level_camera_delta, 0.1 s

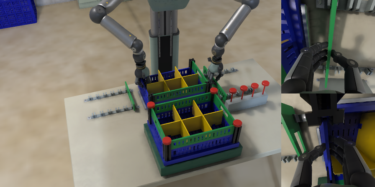R -49 1225 1516, 7 100 3, 96 -8 26, 2, tips 0 -12 144, 23 7 146, 0 7 146, -23 7 146. L 411 1255 1570, 1 100 1, 97 -1 26, 2, tips 0 13 144, 23 -7 146, 0 -7 145, -23 -7 146. Base. Camera 1314, -4 65 76, 100 6 0

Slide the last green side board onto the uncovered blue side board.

R500503500500500500498t500527483i500483492m500484492r500484492 L500500500500500500498t500474485i500517492m500515493r500516492 B500500500
